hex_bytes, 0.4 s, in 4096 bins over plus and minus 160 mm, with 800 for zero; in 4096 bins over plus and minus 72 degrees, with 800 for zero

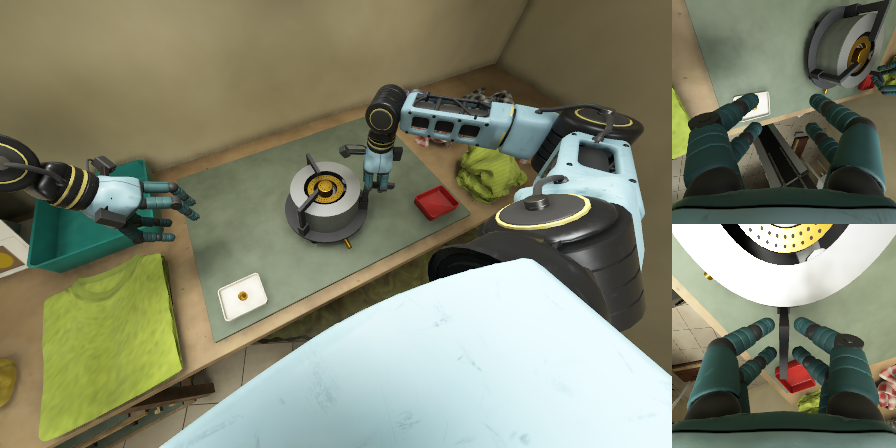R 101 511 432, 2 100 1, 3 -1 100, 19, tips 19 -17 131, 19 18 131, -19 17 131, -19 -17 130. L -306 399 250, 42 88 22, 79 -47 40, 52, tips 19 34 131, 19 -34 131, -19 -34 131, -19 34 131. Base. Head -34 59. Camera 665, 0 86 51, 100 0 0

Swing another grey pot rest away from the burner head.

8017FF754800800800CBA8008008008008008008007E27FF800800800800800800800800800877800800800800800800800800800800800800800800800800800
